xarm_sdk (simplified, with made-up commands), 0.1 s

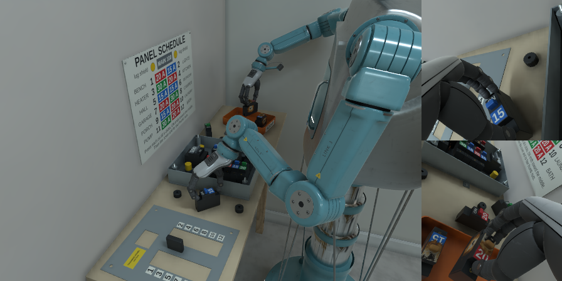R 409 -378 118, 0 0 -100, 50 87 0, 37, tips 15 21 124, 24 73 125, 6 73 125. L 398 190 55, 0 0 -100, -73 -69 0, 58, tips 15 -10 125, 24 -83 125, 6 -84 125. Base. Camera 137 806 631, 32 -80 -51, -94 -35 -3
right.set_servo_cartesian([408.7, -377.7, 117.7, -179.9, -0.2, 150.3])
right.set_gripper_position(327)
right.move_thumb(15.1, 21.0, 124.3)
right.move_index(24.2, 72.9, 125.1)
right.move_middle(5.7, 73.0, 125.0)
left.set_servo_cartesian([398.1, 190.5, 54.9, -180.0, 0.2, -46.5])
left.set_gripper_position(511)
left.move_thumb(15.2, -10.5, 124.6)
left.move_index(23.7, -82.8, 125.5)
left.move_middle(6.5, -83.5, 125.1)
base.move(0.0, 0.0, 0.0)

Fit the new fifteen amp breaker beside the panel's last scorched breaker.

right.set_servo_cartesian([408.8, -377.8, 102.7, -179.8, 0.2, 150.3])
right.set_gripper_position(195)
right.move_thumb(19.1, 58.6, 110.2)
right.move_index(21.9, 52.3, 119.2)
right.move_middle(5.2, 53.5, 118.1)
left.set_servo_cartesian([398.0, 190.6, 55.1, -180.0, 0.2, -46.5])
left.set_gripper_position(517)
left.move_thumb(15.4, -10.3, 124.6)
left.move_index(23.7, -83.0, 125.5)
left.move_middle(6.5, -82.9, 125.4)
base.move(0.1, -0.1, 0.0)
